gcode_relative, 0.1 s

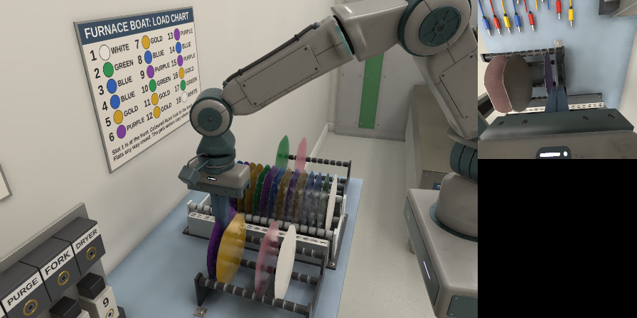R 583 206 159, 0 0 -100, 99 -17 0, 0. Base. Camera 404 749 572, 22 -87 -44, -97 -22 -5

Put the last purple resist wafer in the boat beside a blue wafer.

G91 G1 X-0.9 Y-5.4 Z19.4
